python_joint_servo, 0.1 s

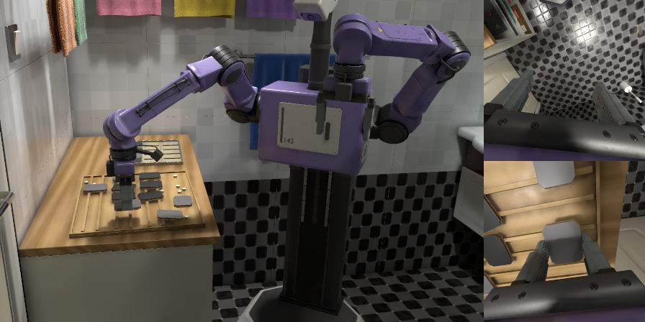R joints 130 -11 -34 81 57 -74 38, 572 -372 66, -1 0 -100, 80 60 -1, 52. L joints 152 28 49 84 0 -117 77, 493 172 314, -1 0 -100, 0 100 0, 94. Torso joints 652. Base. Camera 1547 363 597, -87 -36 -33, -39 92 3
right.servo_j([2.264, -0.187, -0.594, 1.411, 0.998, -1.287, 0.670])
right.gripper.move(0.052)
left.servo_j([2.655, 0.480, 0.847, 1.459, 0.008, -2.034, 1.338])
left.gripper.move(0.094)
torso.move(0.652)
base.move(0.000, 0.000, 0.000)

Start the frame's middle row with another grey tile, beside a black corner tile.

right.servo_j([2.263, -0.187, -0.594, 1.410, 0.998, -1.285, 0.670])
right.gripper.move(0.044)
left.servo_j([2.654, 0.480, 0.848, 1.458, 0.006, -2.033, 1.336])
base.move(-0.044, 0.000, -0.002)
